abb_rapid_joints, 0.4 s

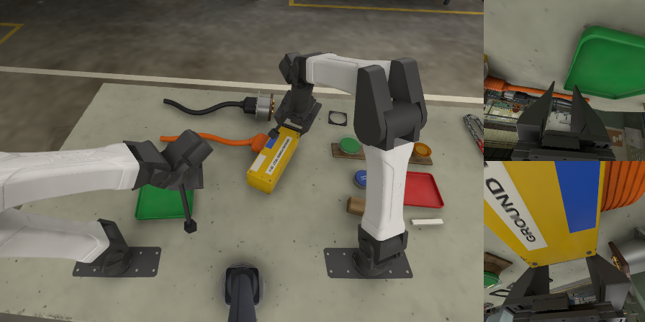R joints 20 32 84 54 100 49, 457 -154 27, 22 -11 -97, 50 87 2, 63. L joints 51 -20 144 29 117 46, 256 138 39, 61 -2 -79, -2 100 -5, 34. Camera -88 0 635, 58 0 -82, 1 -100 0
T_ROB_R: MoveAbsJ [19.9,32.2,83.7,53.9,100.2,49.0], vmax, fine, tool0;
T_ROB_R: g_MoveTo 63.2;
T_ROB_L: MoveAbsJ [51.0,-19.9,143.7,29.2,117.4,46.4], vmax, fine, tool0;
T_ROB_L: g_MoveTo 34.2;

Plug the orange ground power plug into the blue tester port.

T_ROB_R: MoveAbsJ [13.3,38.3,74.0,54.7,97.0,33.2], vmax, fine, tool0;
T_ROB_R: g_MoveTo 53.1;
